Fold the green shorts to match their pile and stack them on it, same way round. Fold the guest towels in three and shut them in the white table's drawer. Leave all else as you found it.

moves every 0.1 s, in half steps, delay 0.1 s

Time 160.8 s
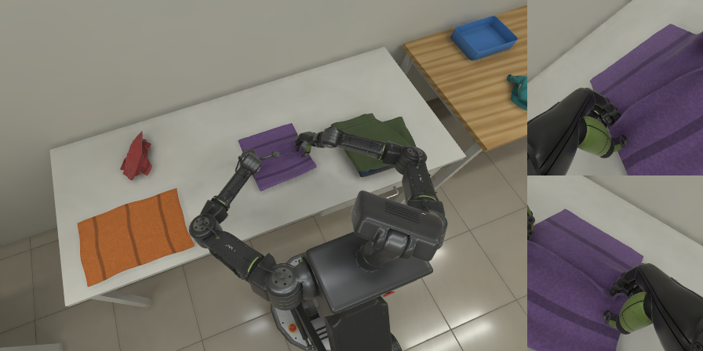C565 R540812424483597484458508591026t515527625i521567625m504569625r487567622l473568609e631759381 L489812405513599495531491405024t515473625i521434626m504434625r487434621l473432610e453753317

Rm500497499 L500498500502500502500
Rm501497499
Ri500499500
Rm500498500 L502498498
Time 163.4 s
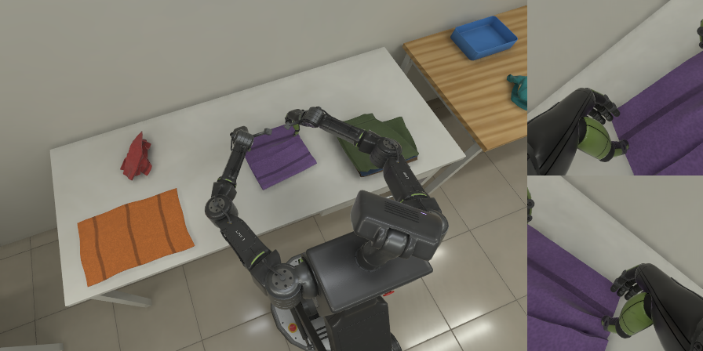C565 R530804450494600495459502591042t515518624i521575625m504575626r487575622l473578609e607752385 L479805430508600499531496405041t515481625i521425626m504425625r487424621l473423610e465748331

R490500532 L483500532
R491500530498500498500 L485500531498500500500
R493500528 L487500527498500500500
R496502521500502498500 L490500520498500500500
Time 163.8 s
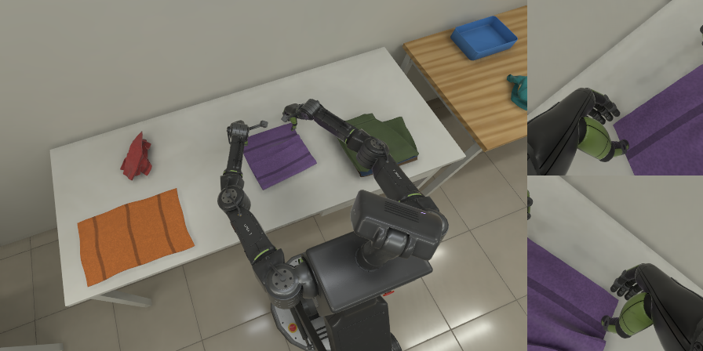C565 R528805457495599491459506591042t515518624i521575625m504575626r487575622l473578609e595749383 L476805437509599496531493405041t515481625i521425626m504425625r487424621l473423610e476747339

R500502510500502498500 L494500511498498500500
R504502497e441482476 L498498502
Re476494490
hold
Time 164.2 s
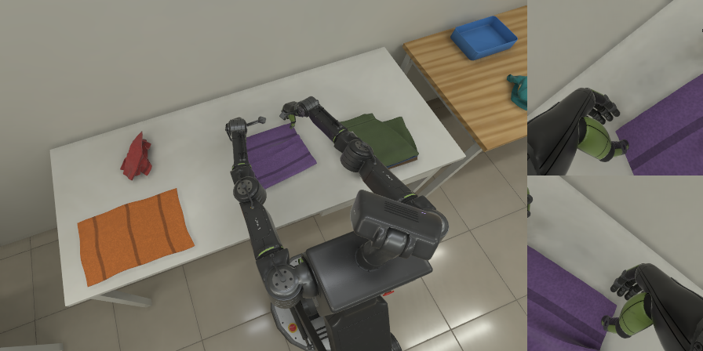C565 R527806459496599490459508591042t515518624i521575625m504575626r487575622l473578609e579744378 L475806440510599494531492405041t515481625i521425626m504425625r487424621l473423610e488744345

hold
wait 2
R505494495
R505492495e511504504
hold
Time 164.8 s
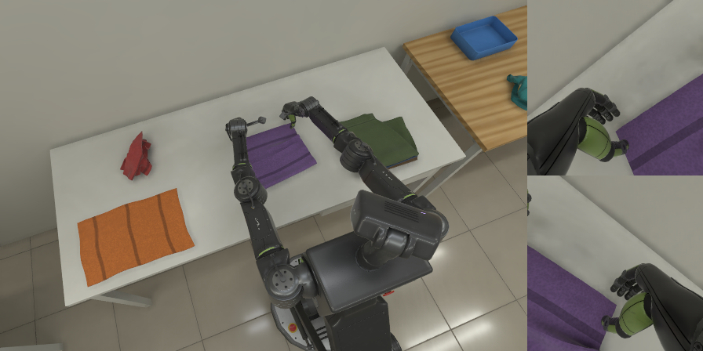C565 R527806460496599490460507591042t515518624i521575625m504575626r487575622l473578609e579744378 L475806441509599495531492405041t515481625i521425626m504425625r487424621l473423610e489744345

hold
hold
L502498491
R504504491e500510500 L502506491e500510500
R503518493e500524500 L502520491e502524502
